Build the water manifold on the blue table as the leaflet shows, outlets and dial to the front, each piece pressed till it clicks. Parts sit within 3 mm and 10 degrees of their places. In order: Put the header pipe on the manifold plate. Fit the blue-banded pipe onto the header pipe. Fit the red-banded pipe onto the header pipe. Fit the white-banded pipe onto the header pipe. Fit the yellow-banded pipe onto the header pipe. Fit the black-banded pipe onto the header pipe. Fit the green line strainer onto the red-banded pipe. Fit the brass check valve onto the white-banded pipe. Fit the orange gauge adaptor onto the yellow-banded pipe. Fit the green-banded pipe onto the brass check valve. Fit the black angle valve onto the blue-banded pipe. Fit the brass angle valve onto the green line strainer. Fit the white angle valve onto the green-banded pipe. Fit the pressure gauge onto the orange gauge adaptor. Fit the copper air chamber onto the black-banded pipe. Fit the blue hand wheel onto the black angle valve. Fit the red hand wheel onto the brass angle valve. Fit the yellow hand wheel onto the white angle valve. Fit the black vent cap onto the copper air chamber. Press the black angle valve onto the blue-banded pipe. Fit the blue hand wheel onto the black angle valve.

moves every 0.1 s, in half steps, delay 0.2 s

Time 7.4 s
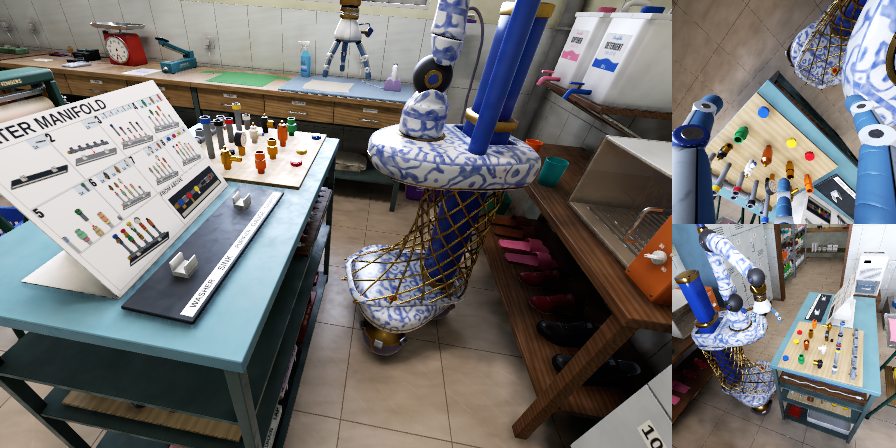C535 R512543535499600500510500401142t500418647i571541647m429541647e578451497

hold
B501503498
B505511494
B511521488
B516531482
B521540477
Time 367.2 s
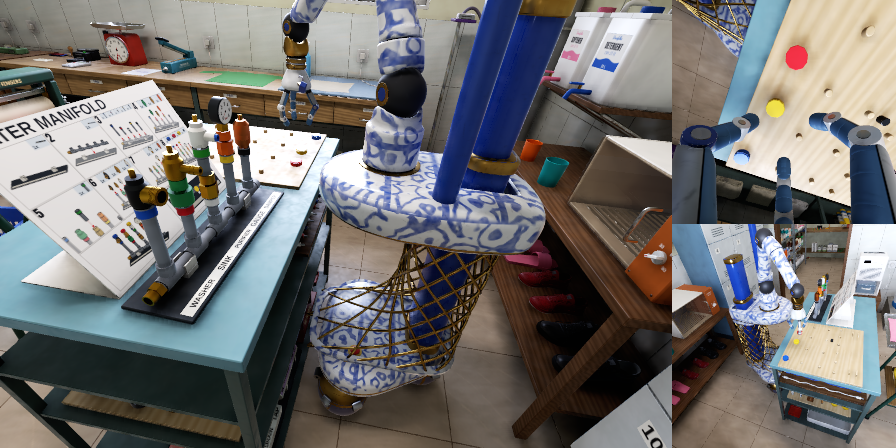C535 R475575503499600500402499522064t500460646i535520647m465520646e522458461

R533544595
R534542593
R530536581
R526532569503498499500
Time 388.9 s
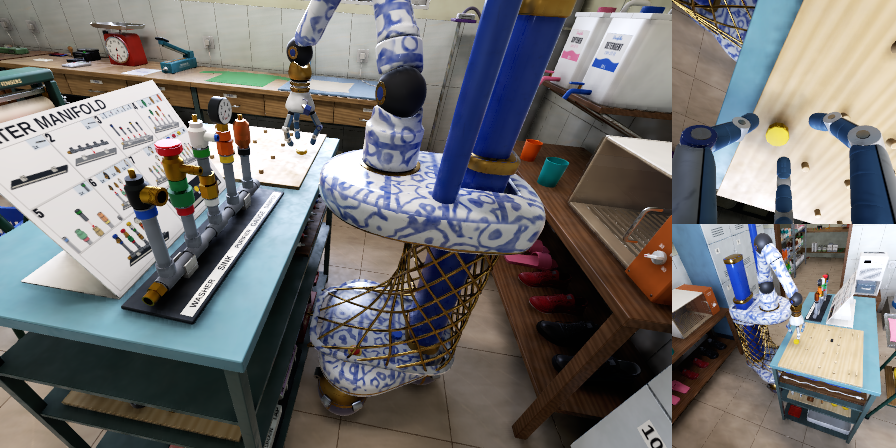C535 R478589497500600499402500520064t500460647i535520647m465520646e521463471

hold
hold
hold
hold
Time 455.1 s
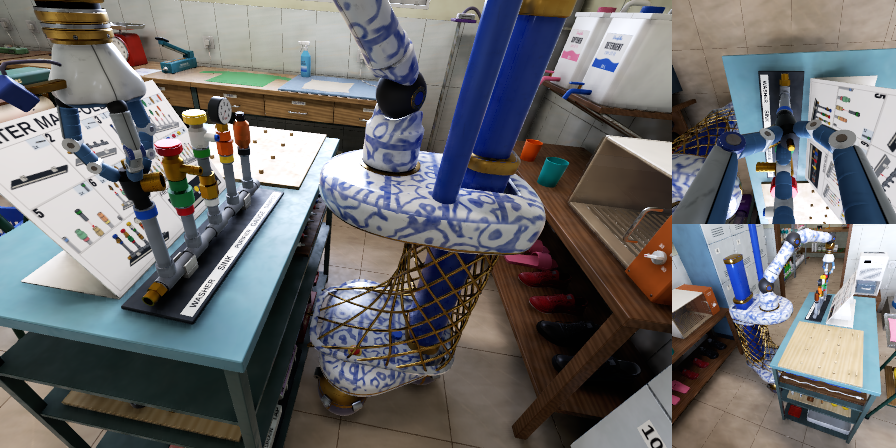C535 R434546343501600500425500566016t500490645i518511647m484508647e495475396

R513502494510502521500
R511506493507500515500
R503512497
R501516498
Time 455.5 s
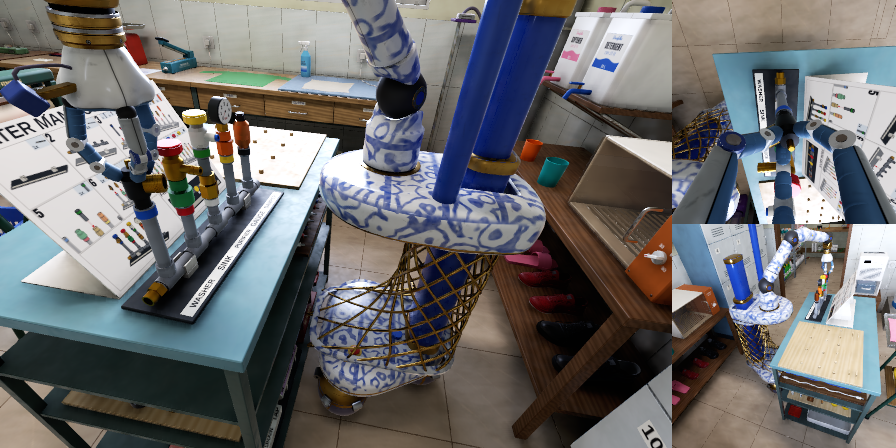C535 R436546343492600505426490567016t500490645i517511647m484508647e498473395

R501512498500502500500t500515491i476485484m526487483
R501508498t500512493i479487487m523489486
R500508500t500514492i476485485m525487484
R500506500t500511494i480487488m522489487
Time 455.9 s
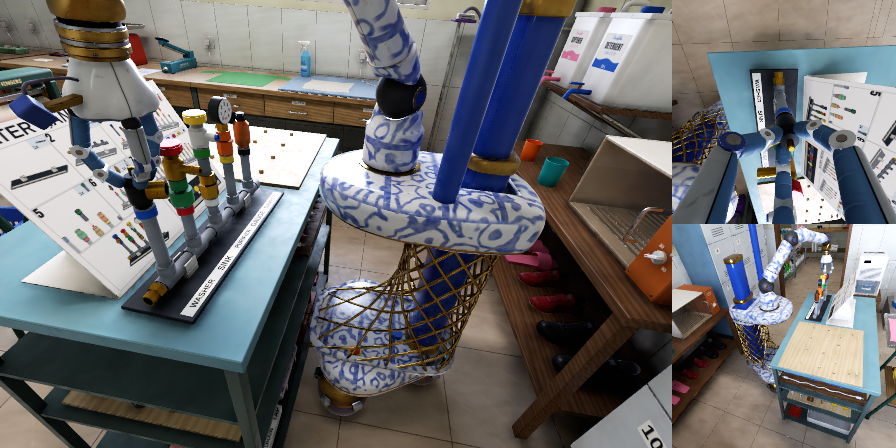C535 R436549343491599506426489567016t500490645i517511647m484508647e499472395

Rt500513492i478486486m524488484
Rt500512493i479487487m523489486
Rt500514492i476485485m525487484
Rt500516490i474484483m528486481
Rt500517490i473483482m529485480
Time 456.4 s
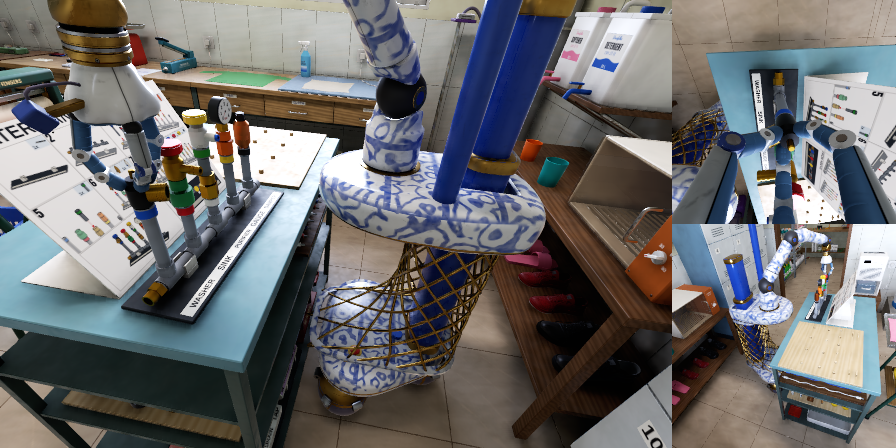C535 R436550343491599506426489567016t500490645i518511647m484508647e499473394

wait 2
R500502500500506500500
R500504500500512500500
R500504500500520500500
R500504500498528499500
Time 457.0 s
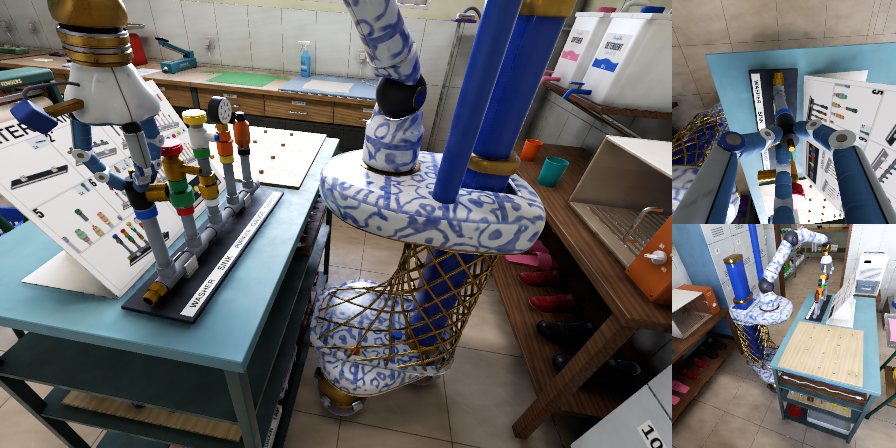C535 R436550343490599506428489569016t500490645i518511647m484508647e499473394

R498504499498534499500
R498504499500534500500
R498504499500530500500
R498504499500524500500
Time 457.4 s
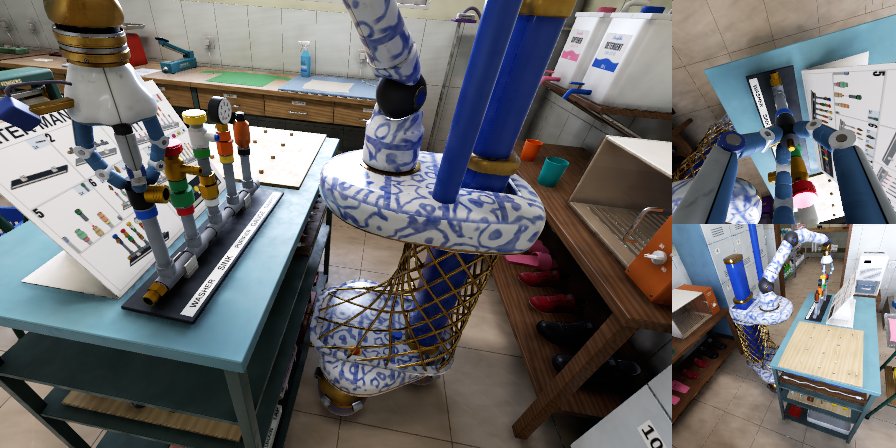C535 R436550343492599507445489583016t500490645i518511647m484508647e499473393

R498504499501522498500
R498504499500520500500
R500504500500516500500
R499504502500512500500
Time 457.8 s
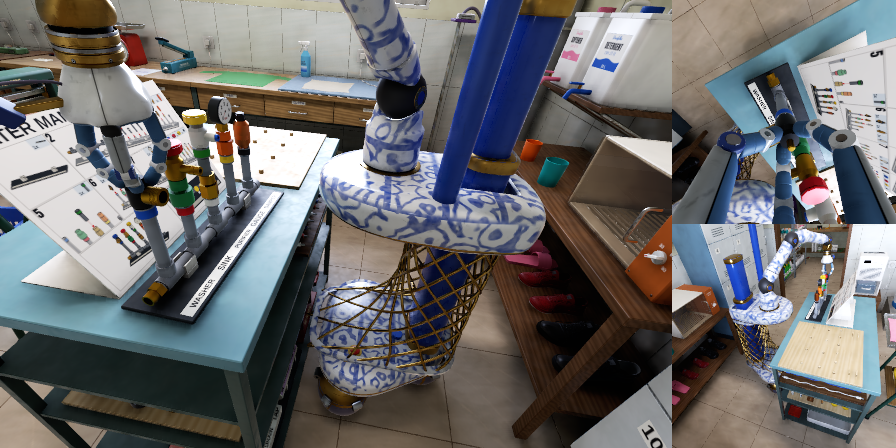C535 R435550342493599509460489591016t500490645i518510647m485508647e499475391

R497504501500508500500
hold
hold
hold
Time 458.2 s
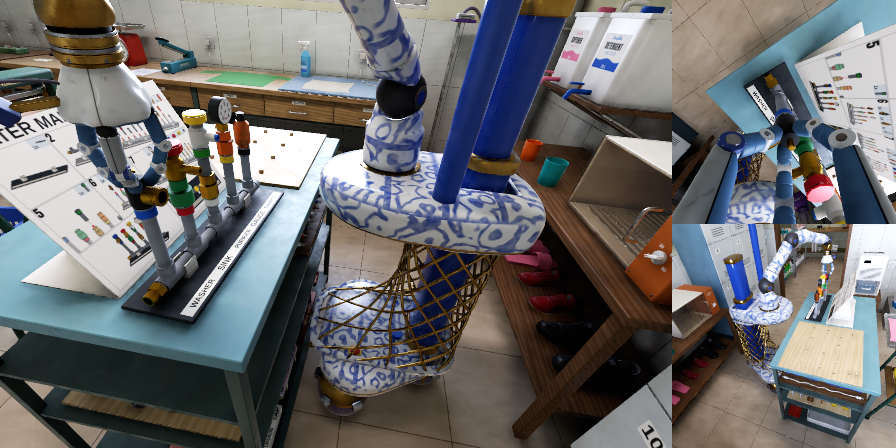C535 R435550342493599510467489594016t500490645i519509647m485509647e499475390

hold
R499502502t500514491i475487484m524486483
R499500502t500499498i489495493m509494493
Rt500481502i506505499m491505499
R500500500t500476502i512509500m484509500
Rt500476502i514510501m482511501
R500498500499502497500t500489501i509506501m489507501
R497498503493510495500t500498500i503502500m496503500
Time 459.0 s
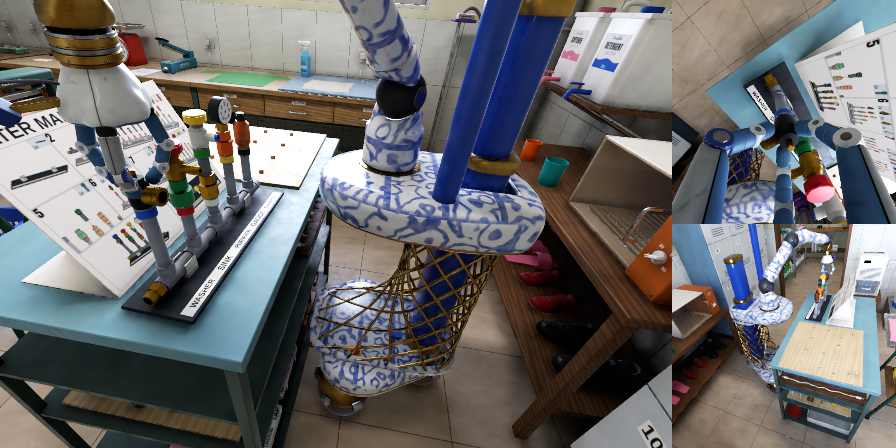C535 R435550342494599510467489594034t500474646i523512646m479512646e499475390

R493500506489518494500
R492498510488522493500m501500500
R493496508488520493500
R496496505491512495500
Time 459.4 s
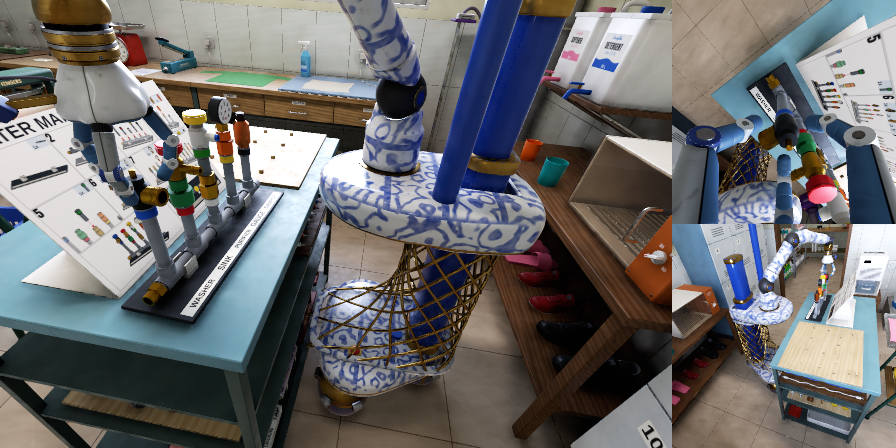C535 R435550343497600506473494596056t500464647i531518647m469518647e498475392

hold
hold
R500512500
R499524502
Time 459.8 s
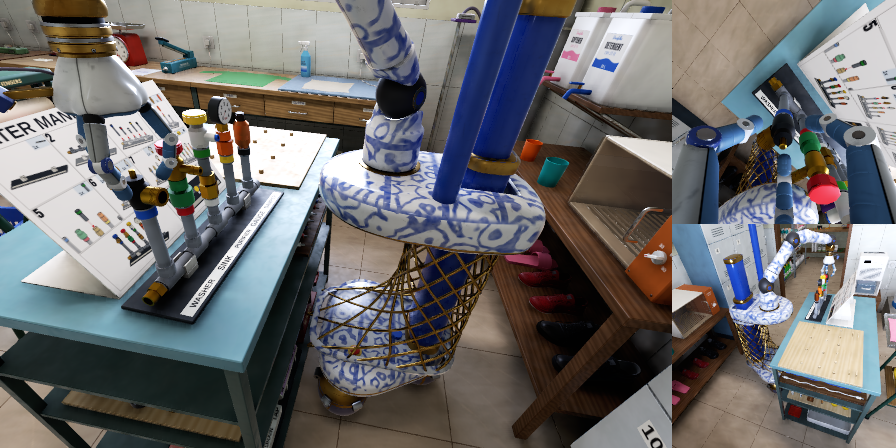C535 R434549344501600500483501598055t500464647i531518647m469518647e496475394

R500530500
R502530501
R502528501
R500528500
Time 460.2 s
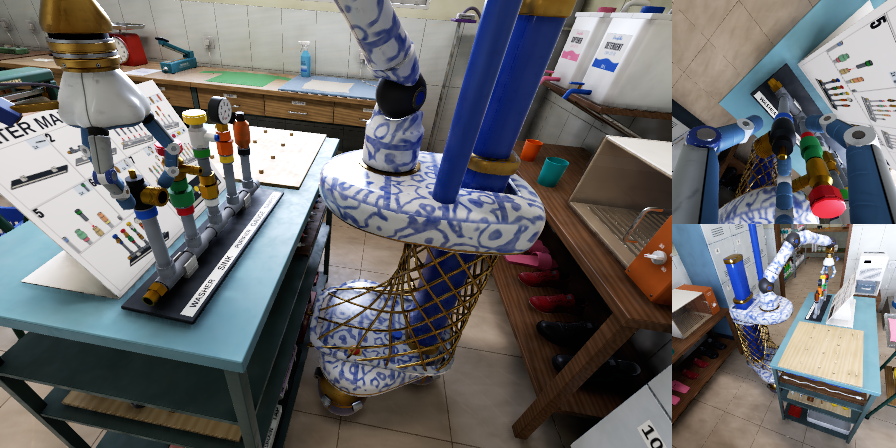C535 R434554344501600500483500598055t500464647i531518647m470518647e496476393

R500526500
R500522500
R501512503
hold
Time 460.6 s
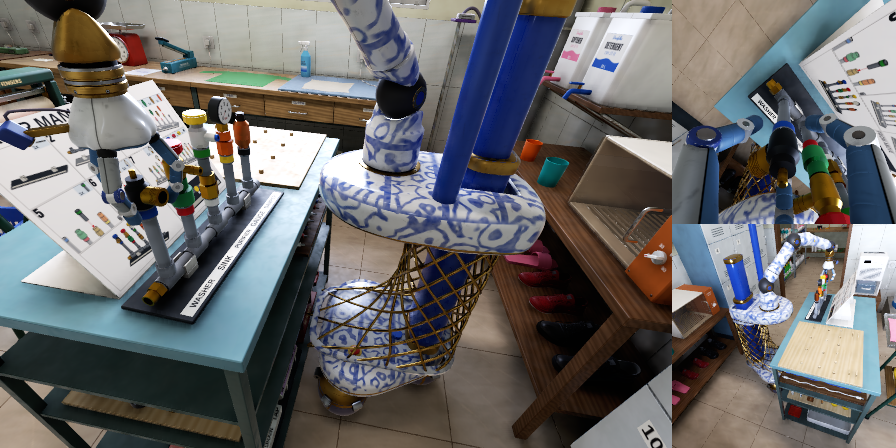C535 R434560343501600500482500598055t500464647i531518647m470518647e495477392

hold
hold
R500500500t500503500i498499500m502498500
Rt500505500i496498500m504497500
Rt500505500i496498500m504497500
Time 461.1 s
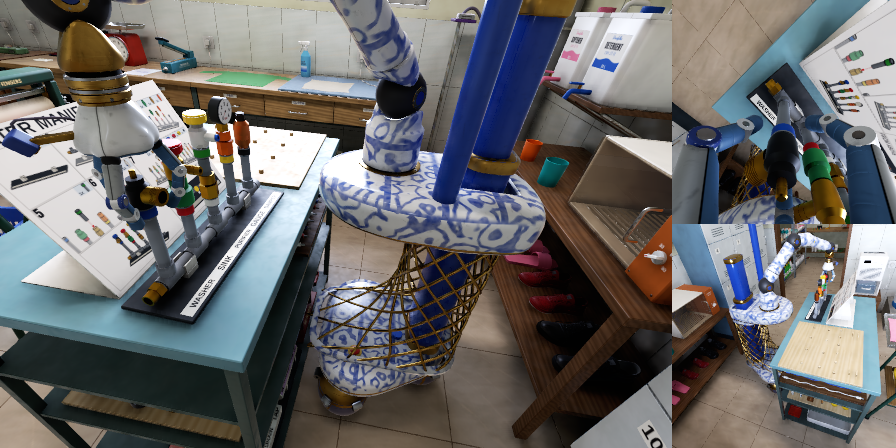C535 R434562344501600500482500598055t500465647i531518647m470518647e495477392

Rt500505500i496498500m504497500
Rt500505500i496498500m505497500
Rt500505500i496498500
Rt500505500i496498500m505498500
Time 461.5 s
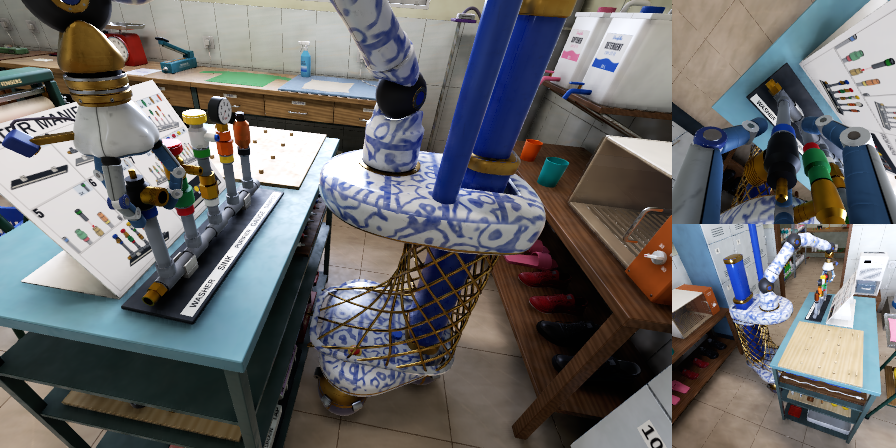C535 R434562344501600500482500598043t500471647i527515647m474515647e495477392

Rt500505500i496498500m505498500
Rt500505500i496497500m505497500
Rt500505500i496497500m505497500
Rt500505500i496497500m505497500
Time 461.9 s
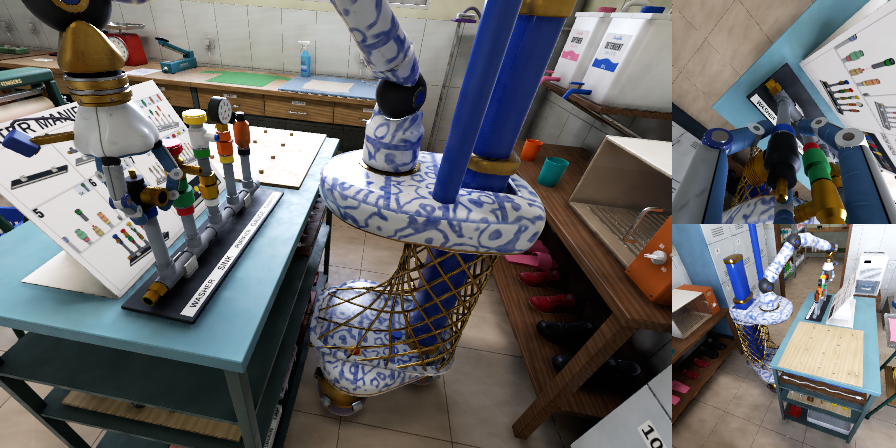C535 R434562344501600500482500598031t500478647i522513647m480512647e495477392

Rt500499500i496498500m505497500
Rt500499499i496498500m500500499
Rt500503499i499500500m503498499
Rt500514495i488493494m514492493
Rt500520491i479488487m524486486
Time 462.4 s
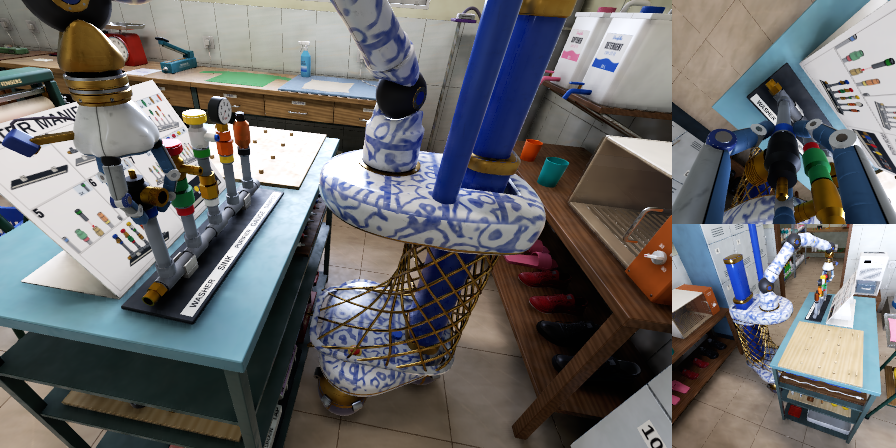C535 R434562344501600500482500598025t500479647i518510647m483510647e495477392

Rt500520490i478487486m524486485
Ri479487487
Ri480487487
hold
Rm522485485
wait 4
Ri481486487
hold
hold
R500496500
R500494500
Rt500520490i480485486m524484484
R500494500t500522488i477483484m526483481
Rt500525486i475482481m529481478
Rt500526485i473481479m530481477
hold
hold
R500492500
R500490500
hold
hold
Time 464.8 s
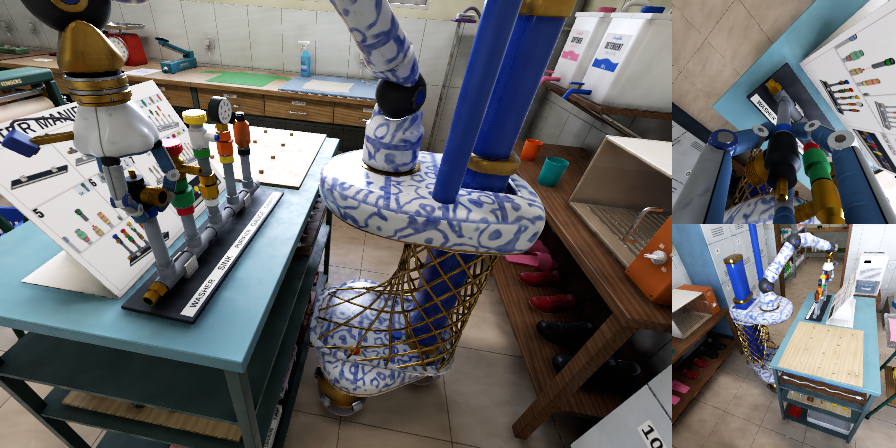C535 R434561344501600500483500598020t500482646i515509646m485509647e495477392

hold
R500490500
R500488500
Ri474480480m530480477
hold
hold
R500486500
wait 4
R500484500
R500482500
Ri472483478m531482476
hold
Rt500521489i477488485m523485484
Rt500520490i478488486
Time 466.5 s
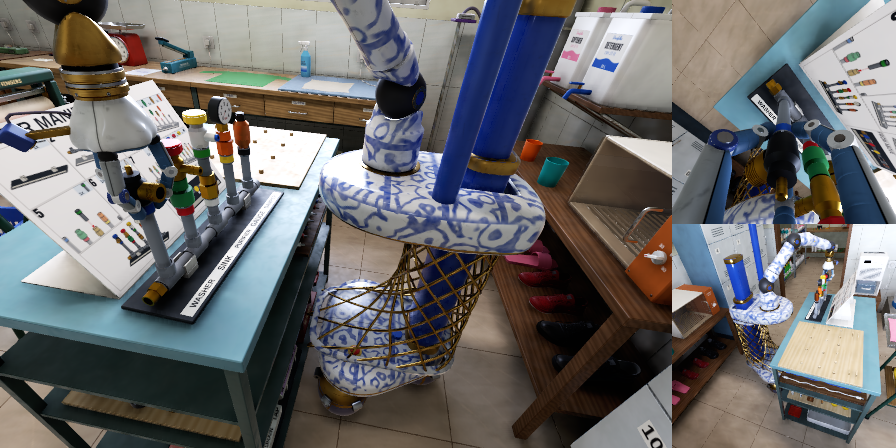C535 R434559344501600500483501598020t500481646i516509646m486510647e495476393

Rt500522488i475486483m525483482
Rt500525486i472484480m528481478
Rt500526485i471483479m529481477
R500500500
R500502500
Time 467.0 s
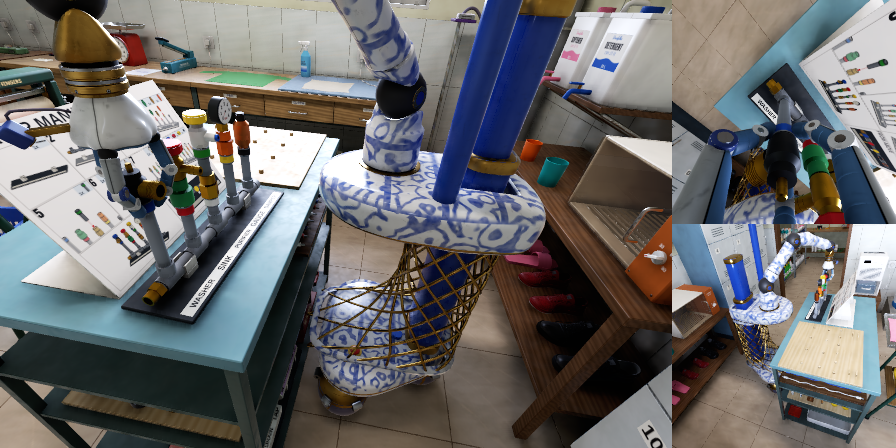C535 R434559344501600500482500598020t500481646i516509646m486510647e495476393

R500504500
R500504500
R500502500
hold
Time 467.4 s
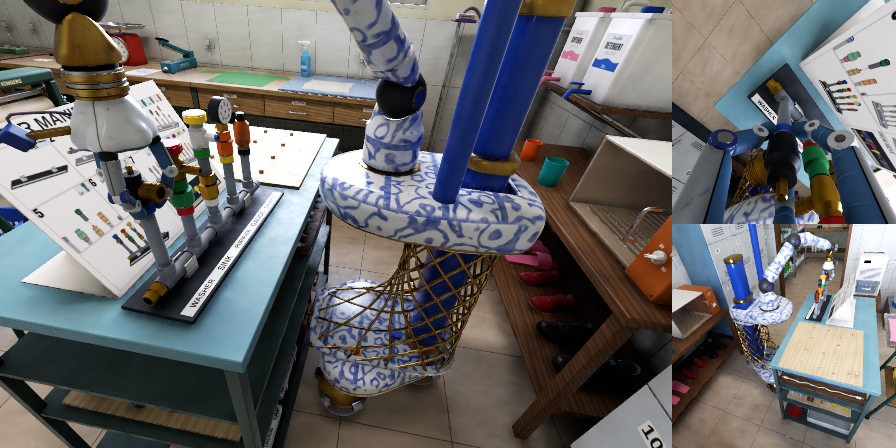C535 R434560344501600500482500598020t500482646i516509646m486510646e495477393

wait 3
R500500500t500514494i484491491m516489491
Rt500501500i499500500m501500500
Rt500499500i501500500m499500500
Rt500499500i501500500m499500500
Rt500498499i501500499m499500499
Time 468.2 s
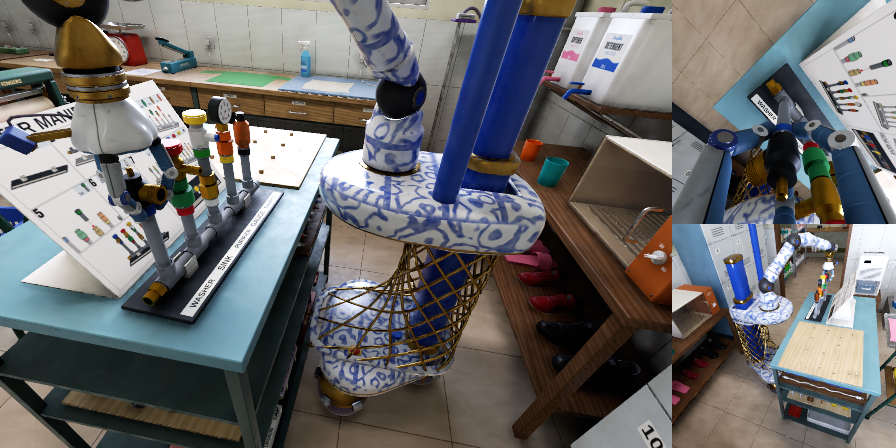C535 R434561343501600500482500598022t500481647i516510646m485510647e495477392

Rt500498499i501501499m499501499
Rt500492499i507504500m491505499
Rt500492500m491504500
Rt500495500
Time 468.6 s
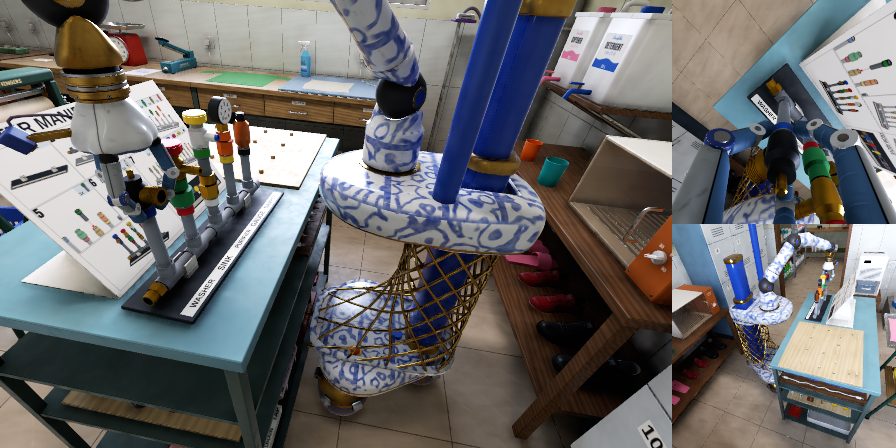C535 R434561343501600500482500598026t500478647i518511646m483511647e495477392

hold
Rm499500500
hold
hold
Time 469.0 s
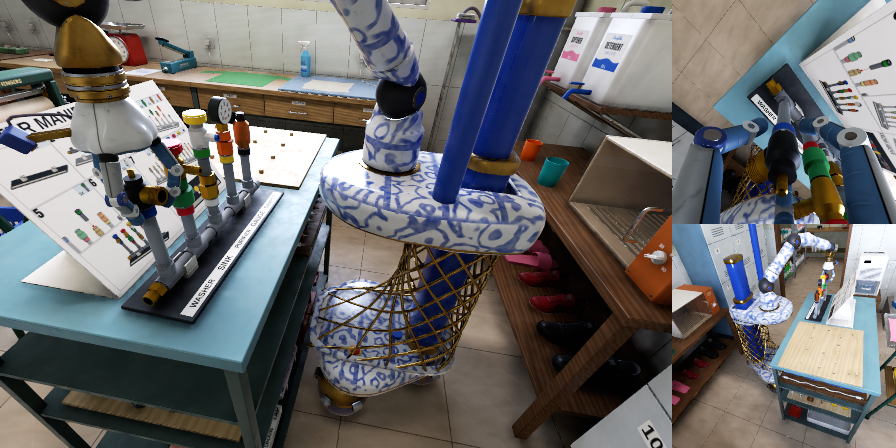C535 R434561343501600500482500598042t500471646i525514647m475515647e495477392

hold
R501494503500498500500i501500500
R501486503500496500500
R500480500500492500500
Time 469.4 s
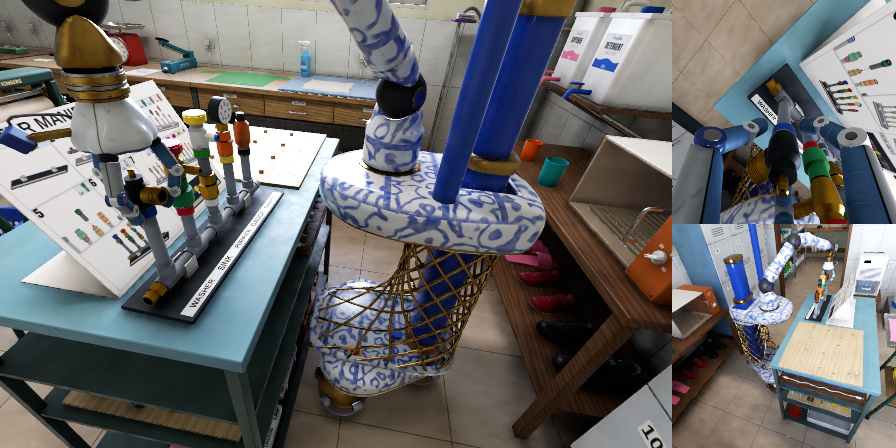C535 R434561343501600500482500598042t500471646i525514647m474515647e495477392

R500478500500490500500
R500478500500490500500
R500476500500490500500
R500478500502490501500
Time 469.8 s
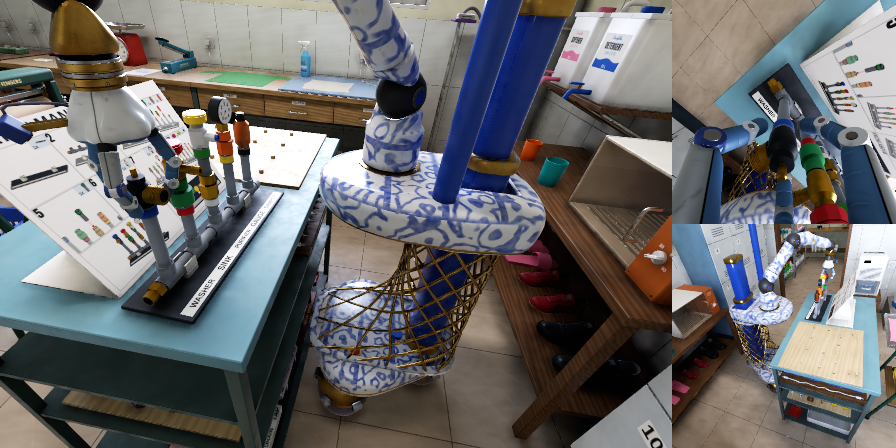C535 R434557344501600500477500597043t500471646i526514647m474515647e496476393

R500480500502490501500
R501484498500494500500
R500492500
hold
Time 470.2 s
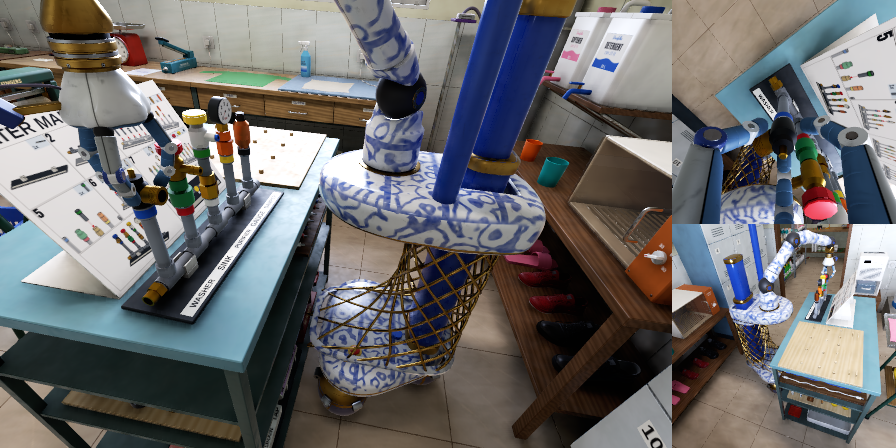C535 R434552344500600501470500595043t500471646i526514647m474515647e496475394

hold
hold
hold
Rt500503500i496498500m504498500
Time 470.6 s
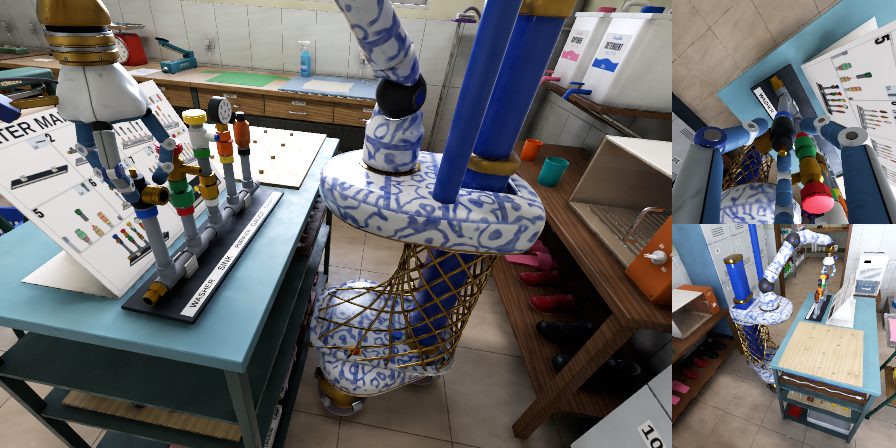C535 R434551344500600500469500595043t500471646i526514647m474515647e496475394

Rt500504500m504497500
Rt500504500i495498500m504497500
Rt500504500i495498500m505497500
Rt500504500i496498500m505497500
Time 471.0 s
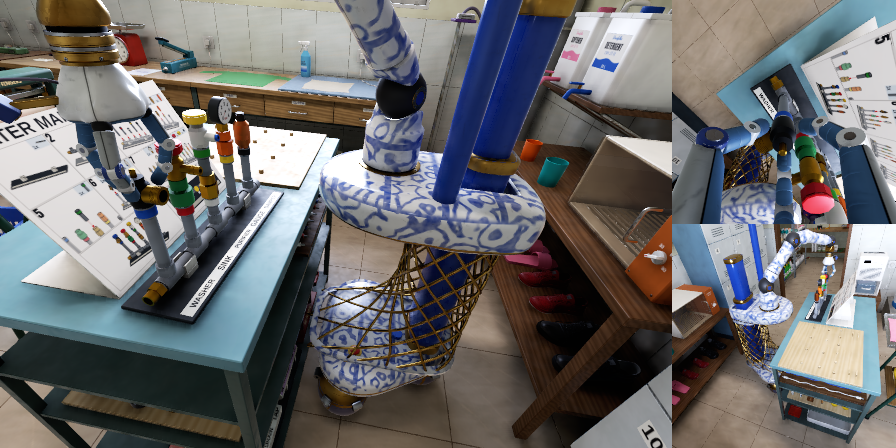C535 R434551344500600500469500595037t500473646i523513647m477514647e496475394

Rt500504500i496497500m505497500
Rt500499500i496497500m501500500
Rt500505498i493496497m508496496
Rt500513494i484491491m517490490
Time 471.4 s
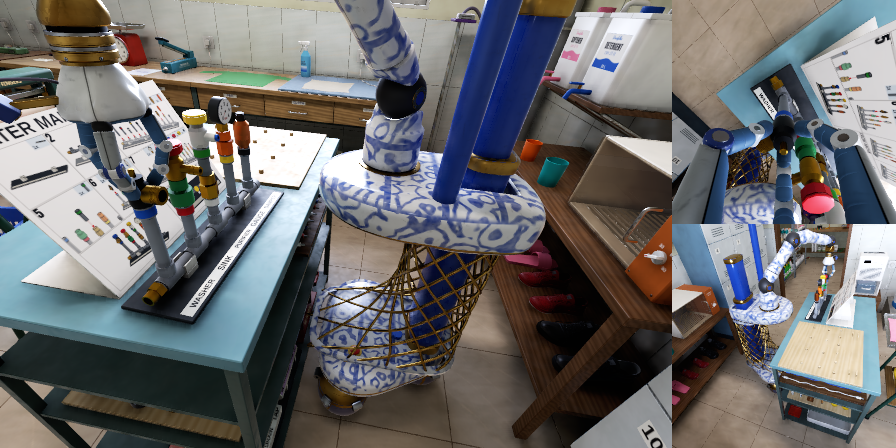C535 R434551344500600500469500595028t500477647i519511647m481511647e496475394

Rt500516493i481490489m520489489
Ri482490490
Ri483490490m518489490
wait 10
Rt500510496i489493494m512493494
Rt500502499i497498499m503498499
Rt500499500i501500500m499500500
Rt500499500i501501500m499500500
Rt500498500i501501500m499501500
Rt500498500i502501500m498501500
Rt500498500
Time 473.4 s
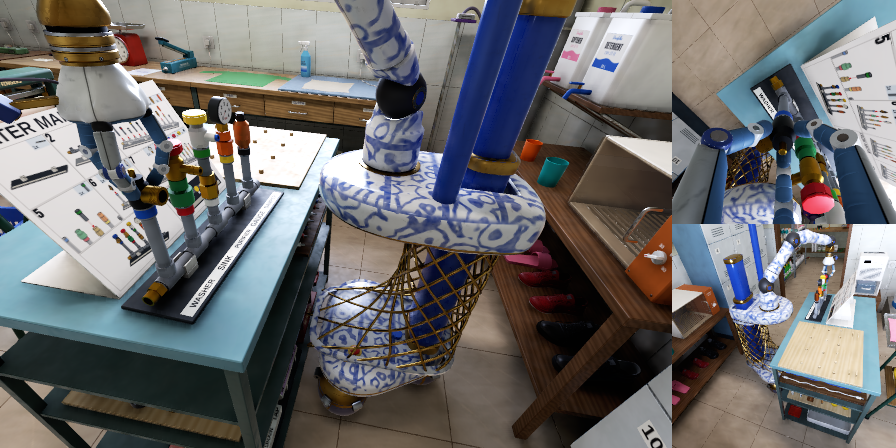C535 R434551344500600500469500595029t500476646i519511647m481511647e496475394

Rt500499500i503502500m498501500
Rm498501500
Ri502501500m498501500
Rm499501500
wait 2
